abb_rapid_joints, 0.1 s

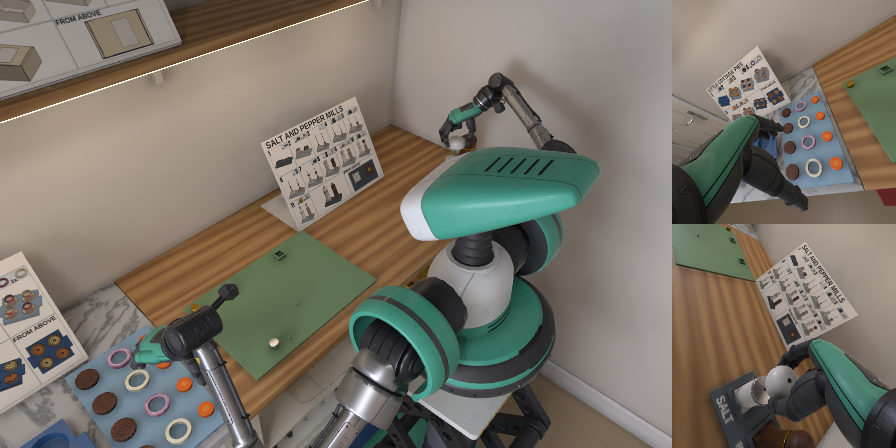R joints 82 84 -59 57 113 -89 -65, 432 -610 201, -1 0 -100, 77 64 -1, 45, tips 15 15 124, 24 74 125, 6 76 125, -10 43 56, -22 42 51. L joints -4 55 56 126 64 -108 16, 342 480 239, 0 0 -100, -96 -26 0, 96, tips 15 12 123, 21 -106 124, 4 -106 125, -13 -107 122, -28 -104 102. Torso joints 263. Base. Camera -231 654 1037, 52 -55 -65, -73 -69 0
T_ROB_R: MoveAbsJ [82.3,84.1,-59.1,56.8,113.1,-89.1,-64.8], vmax, fine, tool0;
T_ROB_R: g_MoveTo 44.8;
T_ROB_R: Set_thumb [15.4,15.1,124.4];
T_ROB_R: Set_index [23.5,74.1,125.5];
T_ROB_R: Set_middle [5.8,75.7,125.4];
T_ROB_R: Set_ring [-10.4,42.6,55.9];
T_ROB_R: Set_little [-21.8,41.8,50.6];
T_ROB_L: MoveAbsJ [-3.5,55.3,55.6,126.3,63.6,-107.8,16.2], vmax, fine, tool0;
T_ROB_L: g_MoveTo 96.0;
T_ROB_L: Set_thumb [15.1,12.0,123.1];
T_ROB_L: Set_index [21.1,-105.7,124.2];
T_ROB_L: Set_middle [4.0,-106.2,125.3];
T_ROB_L: Set_ring [-12.5,-106.9,121.5];
T_ROB_L: Set_little [-28.1,-104.4,102.2];
Set_torso [263.5];
Set_base [0.0,0.0,0.0];

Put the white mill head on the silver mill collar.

T_ROB_R: MoveAbsJ [81.2,84.4,-59.5,57.1,114.0,-88.1,-65.4], vmax, fine, tool0;
T_ROB_R: g_MoveTo 30.0;
T_ROB_R: Set_thumb [17.4,43.5,118.3];
T_ROB_R: Set_index [21.9,60.7,122.8];
T_ROB_R: Set_middle [5.7,59.9,120.9];
T_ROB_R: Set_ring [-10.6,42.8,55.6];
T_ROB_R: Set_little [-21.4,41.8,50.5];
Set_base [0.0,0.1,0.0];
